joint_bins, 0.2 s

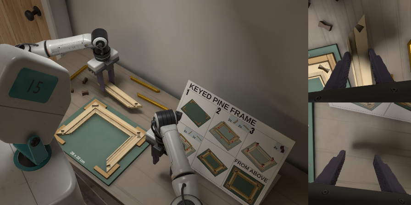R joints 101 25 -92 96 -80 91 -128, 451 -80 939, 0 0 -100, 32 -95 0, 64. L joints 86 66 -79 90 -92 97 128, 477 411 908, 1 0 -100, 97 24 1, 42. Torso joints 310. Base. Camera 56 -652 2071, 35 56 -75, 84 -54 -1

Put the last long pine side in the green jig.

128 128 128 128 128 128 128 128 131 132 133 149 134 135 96 3 128 128 128 128
